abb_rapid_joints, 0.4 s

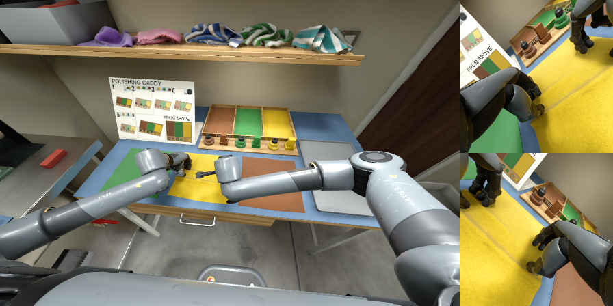R joints 66 34 -92 112 25 -77 101, 493 64 837, 1 1 -100, 100 10 1, 38, tips 17 21 123, 26 76 125, 6 75 124, -13 40 66. L joints 7 68 -37 127 26 -55 53, 498 235 836, 1 -2 -100, -99 15 -1, 20, tips 18 -31 122, 25 -67 124, 6 -69 124, -14 -65 121. Torso joints 643. Base. Head 5 49. Camera 128 7 1396, 66 5 -75, 8 -100 0
T_ROB_R: MoveAbsJ [65.8,33.6,-91.6,111.9,25.0,-76.8,100.6], vmax, fine, tool0;
T_ROB_R: g_MoveTo 37.8;
T_ROB_R: Set_thumb [17.0,21.1,123.2];
T_ROB_R: Set_index [26.1,75.7,124.9];
T_ROB_R: Set_middle [5.6,75.0,124.3];
T_ROB_R: Set_ring [-13.1,40.1,66.4];
T_ROB_L: MoveAbsJ [6.8,67.5,-36.7,127.2,25.5,-55.4,53.2], vmax, fine, tool0;
T_ROB_L: g_MoveTo 20.5;
T_ROB_L: Set_thumb [17.6,-31.0,122.1];
T_ROB_L: Set_index [25.3,-66.8,124.0];
T_ROB_L: Set_middle [5.6,-69.1,123.8];
T_ROB_L: Set_ring [-14.2,-65.4,121.0];
Set_torso [643.3];
Set_base [0.0,0.0,0.0];
Set_head [4.7,48.6];

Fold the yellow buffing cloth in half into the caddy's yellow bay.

T_ROB_R: MoveAbsJ [65.6,33.4,-91.8,111.5,24.9,-76.7,100.6], vmax, fine, tool0;
T_ROB_R: g_MoveTo 41.4;
T_ROB_R: Set_thumb [16.3,16.7,124.0];
T_ROB_R: Set_index [26.2,73.8,124.8];
T_ROB_R: Set_middle [5.6,74.0,124.3];
T_ROB_R: Set_ring [-13.2,40.2,66.4];
T_ROB_L: MoveAbsJ [6.5,67.5,-36.8,127.0,25.5,-55.1,53.1], vmax, fine, tool0;
T_ROB_L: g_MoveTo 24.8;
T_ROB_L: Set_thumb [16.7,-25.3,123.2];
T_ROB_L: Set_index [25.3,-68.1,124.4];
T_ROB_L: Set_middle [5.6,-67.8,124.6];
T_ROB_L: Set_ring [-14.1,-68.8,121.0];
